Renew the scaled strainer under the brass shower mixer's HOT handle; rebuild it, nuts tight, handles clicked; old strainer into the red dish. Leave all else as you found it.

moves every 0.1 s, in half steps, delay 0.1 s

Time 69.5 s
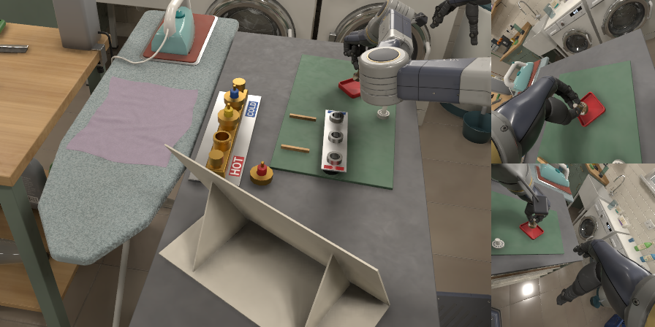C542 R643674570500600500435500576096t515488623i521606624m504606625r487607622l472604602e728656573 L587702571500600500533500405003t515463624i524444625m506445625r490458557l478458552e571644470

Lt500495498i499505498m500502499
L500506500t500497499i499504499m500501500r500500501l500501501
L499520501t500497499i499503499m499500500r500501502l501501502
L500530503t500496499i499504499r500501502l501501502
L501532504m500501499
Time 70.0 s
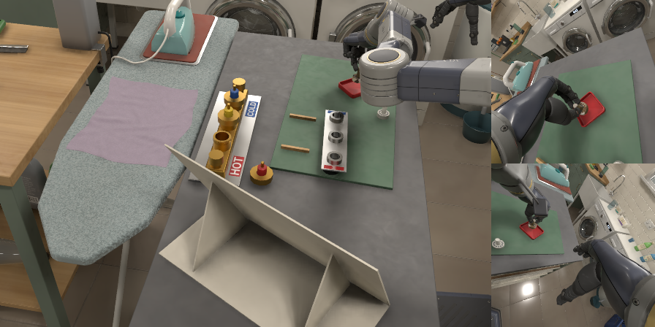C542 R643674570500600500435500576096t515488623i521606624m504606625r487607622l472604602e728656573 L587704571500600500533500405004t515464624i524444626m506446625r490458557l478459552e572646471

L500528503i499504498r500500501l500500501
L500522500t501496499
L500514497
Lt501494498i499505498
Lt501492498i499506498m500502499r500500499l500500499
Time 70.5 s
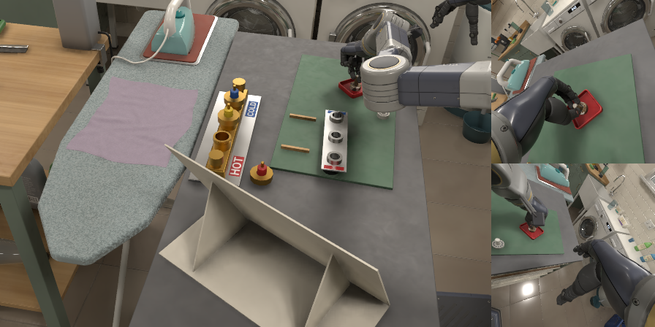C542 R643674570500600500435500576096t515488623i521606624m504606625r487607622l472604602e728656573 L587711572500600500533500405004t515464624i524444625m506446625r490458559l478459554e573649472

Lt501492498r500499498l500499498
Lt501491498i498507498m500503499
Lt501496499i499503499m500501500
Lt500501500i500500499m500500499r500501501l500501501
Lt500502500i500499500m500498500
Lt500503500i500497500m500497500
L501500499t500504499i500496500m500496500
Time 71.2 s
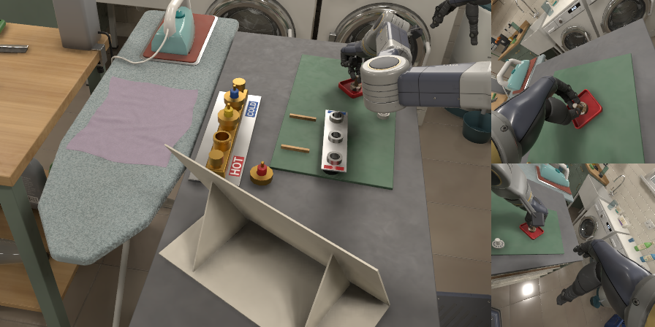C542 R643674570500600500435500576096t515488623i521606624m504606625r487607622l472604602e728656573 L587711572500600500533500405005t515464624i524443625m506445624r490458558l478459553e573649471

Lt500508500i500492500m500490501r500500502l501500502
Lt500511500i500488500m500487501r500500503
Lr500500504
L501484496m500494500l500500502e496486501
L503458492t500502500
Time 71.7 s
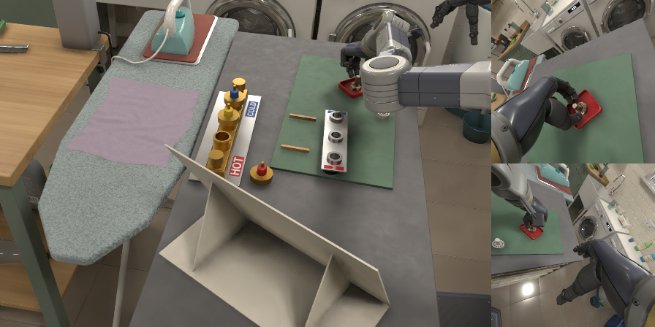C542 R643674570500600500435500576096t515488623i521606624m504606625r487607622l472604602e728656573 L587711572500600500533500405030t515476624i524430625m506431625r490458561l479460555e573650472

L510450470r500500502l500500502
L525466434l500500502
L537488400e471502433
L547504379r500501501e473508420
L546510386l500501501e481514426
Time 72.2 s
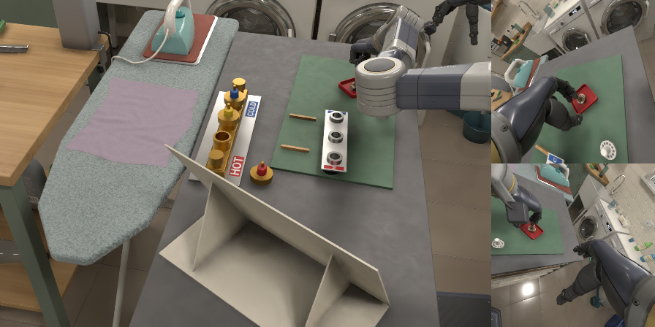C542 R643674570500600500435500576096t515488623i521606624m504606625r487607622l472604602e728656573 L592703560499600501533501406034t515477624i524429625m506429625r490458564l478460558e568646462

L535510413r500501501
L523506447
L512504478l501500501
L503502494
hold
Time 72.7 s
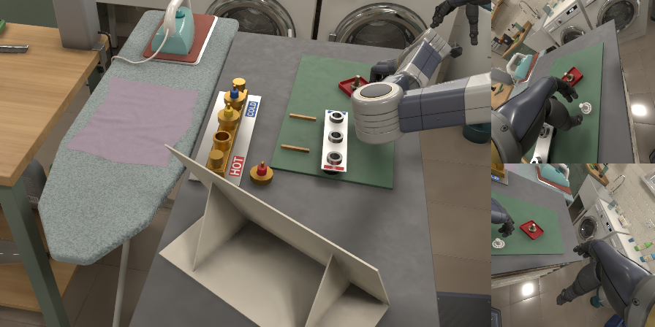C542 R643674570500600500435500576096t515488623i521606624m504606625r487607622l472604602e728656573 L600705540500600501533501405034t515477624i524429625m506429625r490460566l478461559e565650448

hold
L503512503t500496500i500504500m500505500
L503524506
L501530504t500496500i500504500m500505500
L501526501t500496500i500504500m500505500
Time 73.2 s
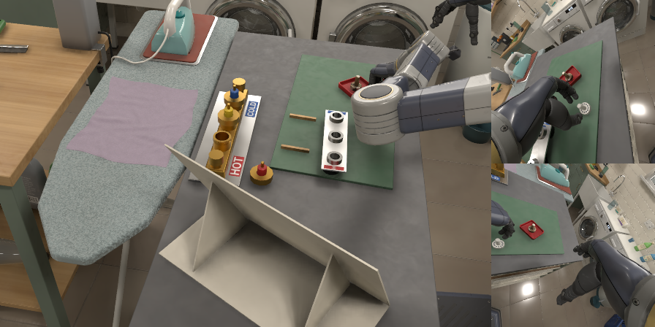C542 R643674570500600500435500576096t515488623i521606624m504606625r487607622l472604602e728656573 L600708541500600500533500405028t515475624i524432625m506432625r490460566l479460560e566651449

L501516499i500504500m500505500
Lt500496500i500504500m500505500
Lt500496500i500504500m500505500
Lt500496500i500504500m500505500
Lt500496500i500504500m500504500
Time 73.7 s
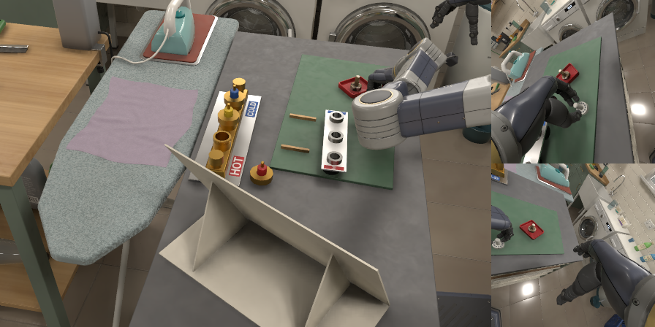C542 R643674570500600500435500576096t515488623i521606624m504606625r487607622l472604602e728656573 L600711541500600500533500405015t515469624i524438625m506440625r490460566l479460560e567653449

Lt500496500i500504500
Lt500496500i500504500
Lt500498500i499501500m500502500
Lt501491497i499504498m500505498r500500498l500500498
L501494499r500500497
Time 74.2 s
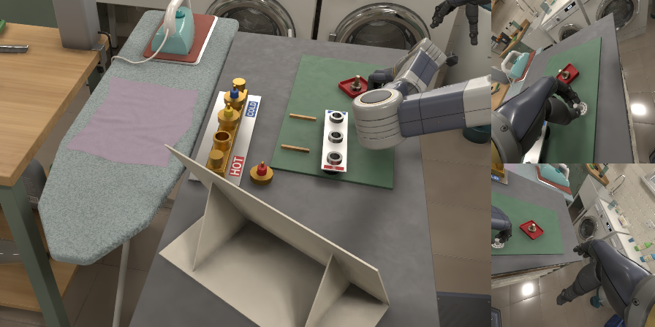C542 R643674570500600500435500576096t515488623i521606624m504606625r487607622l472604602e728656573 L600711541500600500533500405006t515464624i524443626m506444625r490460566l479460560e567653449

L501474499t501491497m500504498l501500497e494480506
L497450497500498500500i499505498r500500497e490468504
L476440490500492500500t501492497i498506498m500504498r500500497l501500498e487466490
L448446478500486500500t501491497r500500497l500500498e488470473
L414464466500476500500i498507498m500505498r500500497l500500498e487480446
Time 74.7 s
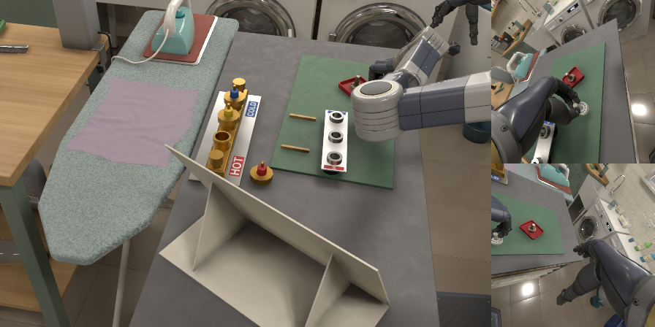C542 R643674570500600500435500576096t515488623i521606624m504606625r487607622l472604602e728656573 L598703541500600500535500406003t515462624i524443625m506446625r490460561l479460556e565648448

L386482454500468500500t501490497l500500498e491486433
L374490450500464500500r500499497l500499498e495490432
L374490450500464500500l500499498e500492439
L375490451500464500500t500490497e501488449
L373490453499464501500t500491497i499506498m499503498r499499499l500499499
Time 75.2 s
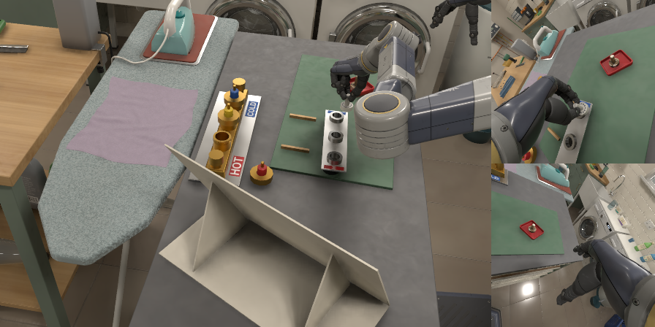C542 R643674570500600500435500576096t515488623i521606624m504606625r487607622l472604602e728656573 L568697529500600500560500420003t515462624i523443625m506447625r491459557l479459552e563644431

L375490451499464501500l500499499
L375490451500464500500t500492497m500503499r499498499e502490476
L375490451500464500500e500488486
L375488451500464503500t501491497e499490496
L376488453500464503500e499492501
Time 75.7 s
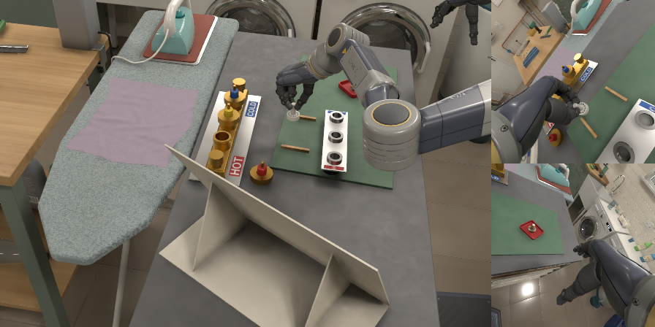C542 R643674570500600500435500576096t515488623i521606624m504606625r487607622l472604602e728656573 L533695516501600500584499445003t515462624i524443625m506446625r490457556l478458551e563641422

L376490453501464501500e496490515
L381490454500466500500e494490525
L393492459499468501500e495490530
L427504471500478503500
L459512484500488503500
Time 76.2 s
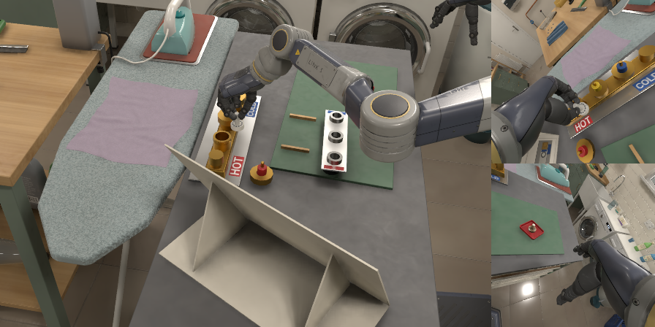C542 R643674570500600500435500576096t515488623i521606624m504606625r487607622l472604602e728656573 L500693503501600500597499476003t515462624i524443625m506447625r490457556l478458551e562639426

L486512494
L499502499
hold
hold
hold
hold
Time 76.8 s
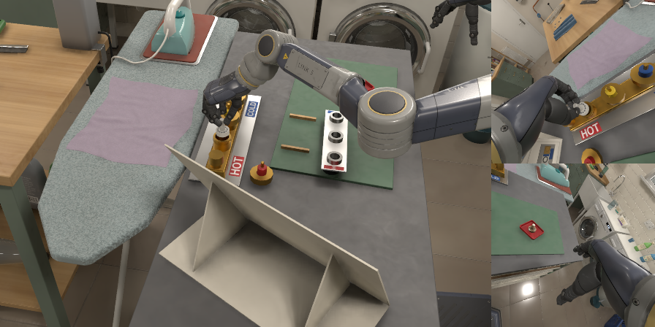C542 R643674570500600500435500576096t515488623i521606624m504606625r487607622l472604602e728656573 L494695501500600500598500481003t515462624i524443625m506447625r490457556l478458551e562640428

L504498501
L506498503
hold
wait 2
L503504497501500507500
L503512497501500513500
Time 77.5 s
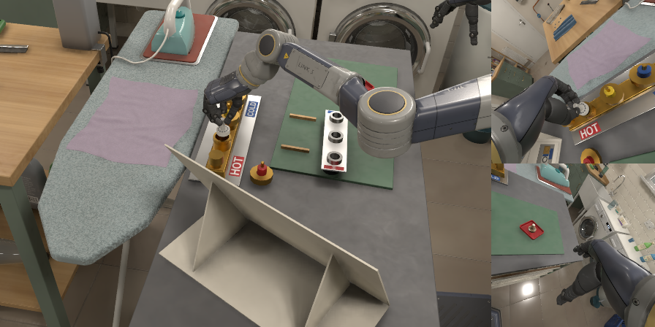C542 R643674570500600500435500576096t515488623i521606624m504606625r487607622l472604602e728656573 L494695502500600500598500481003t515462624i524443625m506447625r490457556l478458551e562640428

L503522497
L504528499
L503528500
L503526500
L503522500
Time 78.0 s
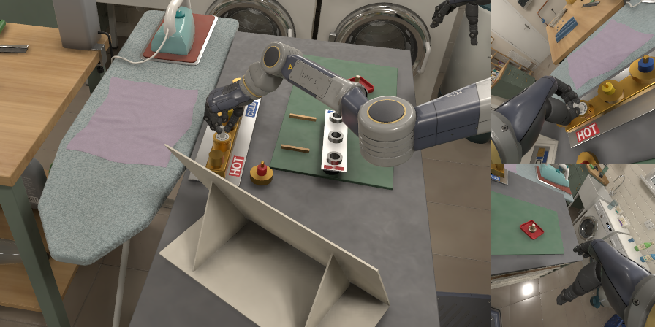C542 R643674570500600500435500576096t515488623i521606624m504606625r487607622l472604602e728656573 L494701501494600500598505481003t515462624i524443625m506447625r490457556l478458551e563644427

L503514500e500502506
L503506497
L503500497
hold
hold
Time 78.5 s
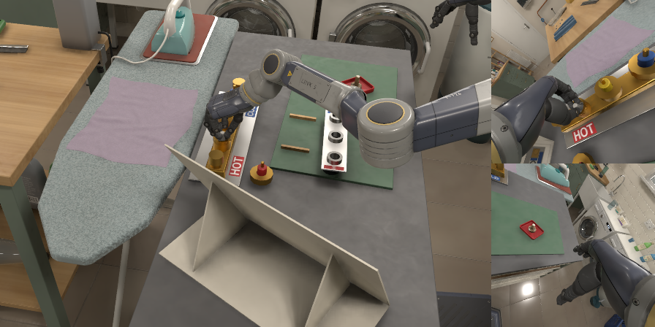C542 R643674570500600500435500576096t515488623i521606624m504606625r487607622l472604602e728656573 L494705501494600500598506481003t515462624i524443625m506447625r490457556l478458551e563645428

Lt500496499i500503499m500502499
Lt500501500i500501500m500501500
Lt500502500i500498500m500498500
Lt500503500i499497500m500497500
L503500500t500504500i500496500m500496500
Lt500510501i500492500m500488500r500501502l500501501
Lt500522501i501482500m500482500r501503503l500501503
L503494500t500529501i501477500m500475500r500502506l500501503
